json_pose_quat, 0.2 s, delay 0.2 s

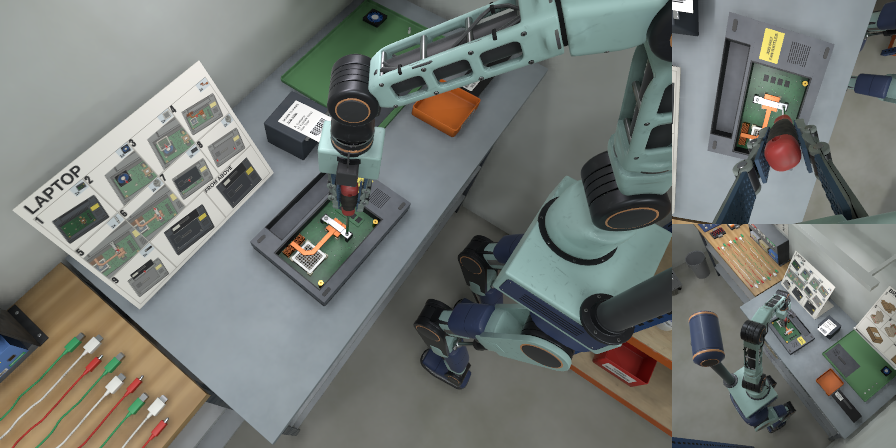R 403 239 183, 0 0 -100, -88 -47 0, 31. Base. Camera 179 574 884, 27 -36 -89, -79 -61 0
{"arm": {"position": [0.403, 0.239, 0.183], "rotation": [0.002, 0.859, -0.513, 0.001], "gripper": 0.031}, "base": [0.000, 0.000, 0.000]}

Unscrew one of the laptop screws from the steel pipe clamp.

{"arm": {"position": [0.402, 0.237, 0.181], "rotation": [0.005, 0.998, -0.065, -0.001], "gripper": 0.001}}
